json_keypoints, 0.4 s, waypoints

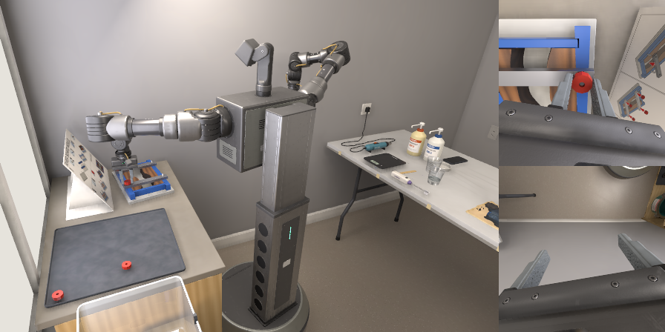R 364 -505 300, 0 0 -100, 0 100 0, 110. L 465 462 82, 0 0 -100, 32 95 0, 30. Base. Camera -939 873 869, 69 -57 -45, -62 -78 4
{"right": {"points": [364.3, -504.6, 419.5, 364.3, -569.6, 299.5, 364.3, -439.6, 299.5]}, "left": {"points": [464.9, 461.4, 201.9, 473.2, 485.5, 82.0, 457.1, 438.0, 81.8]}, "base": [0.0, 0.0, 0.000]}

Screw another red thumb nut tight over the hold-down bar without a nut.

{"right": {"points": [364.4, -504.6, 419.4, 364.4, -569.6, 299.4, 364.4, -439.6, 299.5]}, "left": {"points": [464.8, 461.8, 201.8, 486.1, 467.9, 81.9, 444.6, 455.8, 81.8]}, "base": [0.1, 0.0, 0.000]}
